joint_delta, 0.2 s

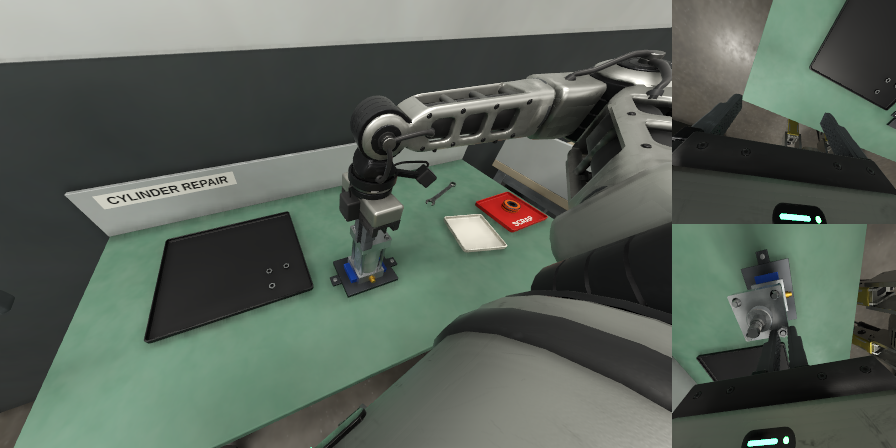R joints 107 68 -106 135 -86 85 -14, 313 -239 156, 0 0 -100, -98 18 0, 12. L joints -32 133 36 112 123 -75 42, 395 257 252, 0 0 -100, 0 -100 0, 110. Torso joints 450. Base. Head -33 45. Camera 108 -45 476, 59 -39 -71, -54 -84 0

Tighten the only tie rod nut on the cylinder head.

R508497493497503498664488 L502500501499502498499500 T499 E501500
